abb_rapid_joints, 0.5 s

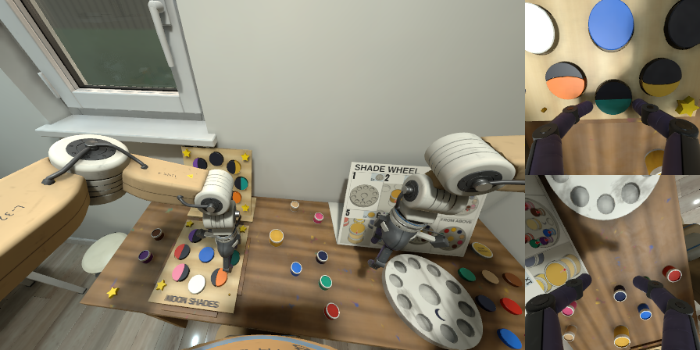R joints 107 48 -115 127 -73 1 17, 307 -301 146, 0 0 -100, -87 49 0, 52, tips 0 -35 146, 0 34 147. L joints 86 5 -114 94 -66 -6 -7, 333 99 39, 0 0 -100, 100 -9 0, 50, tips 0 34 146, 0 -33 146. Torso joints 568. Base. Camera 101 -1 622, 72 1 -69, 1 -100 0
T_ROB_R: MoveAbsJ [106.6,47.8,-114.7,127.4,-73.4,0.9,16.9], vmax, fine, tool0;
T_ROB_R: g_MoveTo 52.4;
T_ROB_R: Set_thumb [0.0,-34.9,146.1];
T_ROB_R: Set_index [0.0,34.1,146.7];
T_ROB_L: MoveAbsJ [86.2,5.3,-113.5,94.4,-66.4,-6.3,-6.7], vmax, fine, tool0;
T_ROB_L: g_MoveTo 49.8;
T_ROB_L: Set_thumb [0.0,33.6,145.9];
T_ROB_L: Set_index [0.0,-32.8,146.5];
Set_torso [567.6];
Set_base [0.0,0.0,0.0];

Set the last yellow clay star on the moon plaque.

T_ROB_R: MoveAbsJ [106.8,47.8,-114.7,127.5,-73.6,1.1,17.0], vmax, fine, tool0;
T_ROB_R: g_MoveTo 52.7;
T_ROB_R: Set_thumb [0.0,-35.1,146.1];
T_ROB_R: Set_index [0.0,34.3,146.7];
T_ROB_L: MoveAbsJ [89.2,27.9,-113.4,116.9,-68.9,-12.1,19.8], vmax, fine, tool0;
T_ROB_L: g_MoveTo 29.3;
T_ROB_L: Set_thumb [0.0,23.8,144.8];
T_ROB_L: Set_index [0.0,-22.5,145.4];
Set_torso [566.5];
Set_base [0.0,-0.2,0.0];
